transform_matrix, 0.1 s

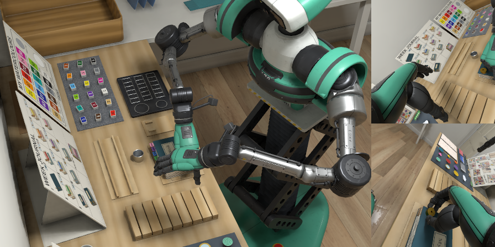R 391 -39 53, 1 -1 -100, 44 90 -1, 14, tips 15 33 123, 24 62 125, 6 61 124, -9 40 60, -21 39 54. L 539 90 206, 12 -19 -98, -56 80 -22, 96, tips 15 12 123, 21 -106 124, 4 -106 125, -13 -107 122, -28 -104 102. Base. Camera 1242 1022 1553, -44 -56 -70, -79 61 1
right matrix: -0.897 0.442 0.006 0.391 0.442 0.897 -0.009 -0.039 -0.009 -0.006 -1.000 0.053; gripper: 0.014; thumb: 0.015 0.033 0.123; index: 0.024 0.062 0.125; middle: 0.006 0.061 0.124; ring: -0.009 0.040 0.060; little: -0.021 0.039 0.054
left matrix: -0.817 -0.564 0.117 0.539 -0.576 0.796 -0.188 0.090 0.013 -0.221 -0.975 0.206; gripper: 0.096; thumb: 0.015 0.012 0.123; index: 0.021 -0.106 0.124; middle: 0.004 -0.106 0.125; ring: -0.013 -0.107 0.122; little: -0.028 -0.104 0.102
base: 0.000 0.000 0.000

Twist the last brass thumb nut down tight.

right matrix: -0.584 0.812 0.004 0.392 0.811 0.584 -0.011 -0.039 -0.011 -0.003 -1.000 0.053; gripper: 0.000; thumb: 0.017 0.045 0.119; index: 0.023 0.055 0.123; middle: 0.005 0.056 0.122; ring: -0.010 0.041 0.058; little: -0.021 0.040 0.053
left matrix: -0.817 -0.564 0.117 0.539 -0.576 0.796 -0.187 0.090 0.012 -0.221 -0.975 0.206
